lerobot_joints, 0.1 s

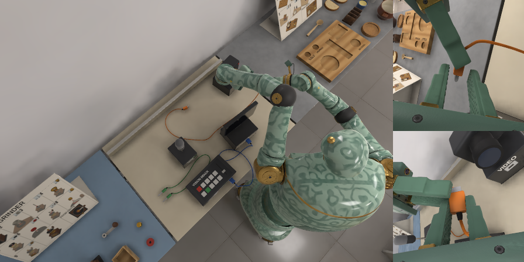R joints 84 -10 -54 78 -138 70 31, 536 247 1082, 23 85 -47, 49 -52 -70, 20. L joints 149 -7 135 95 -62 -118 13, 544 274 1089, 26 -74 -62, -48 46 -75, 26. Torso joints 244. Base. Camera -100 491 2129, 33 5 -94, 5 -100 -4
{"right_j1.pos": 83.7, "right_j2.pos": -10.0, "right_j3.pos": -53.9, "right_j4.pos": 77.5, "right_j5.pos": -137.8, "right_j6.pos": 70.1, "right_j7.pos": 30.8, "right_grip.pos": 18, "left_j1.pos": 149.1, "left_j2.pos": -7.1, "left_j3.pos": 134.5, "left_j4.pos": 95.5, "left_j5.pos": -61.7, "left_j6.pos": -117.7, "left_j7.pos": 13.0, "left_grip.pos": 24, "t1.pos": 244.2, "forward.pos": 0.0, "left.pos": 0.0, "turn_left.pos": 0.0}

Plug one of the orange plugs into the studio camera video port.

{"right_j1.pos": 83.6, "right_j2.pos": -9.2, "right_j3.pos": -54.5, "right_j4.pos": 77.9, "right_j5.pos": -137.5, "right_j6.pos": 70.1, "right_j7.pos": 29.4, "right_grip.pos": 0, "left_j1.pos": 150.2, "left_j2.pos": -5.0, "left_j3.pos": 130.7, "left_j4.pos": 92.8, "left_j5.pos": -60.5, "left_j6.pos": -124.0, "left_j7.pos": 17.5, "left_grip.pos": 23, "t1.pos": 243.3, "forward.pos": 0.0, "left.pos": 0.0, "turn_left.pos": 0.0}
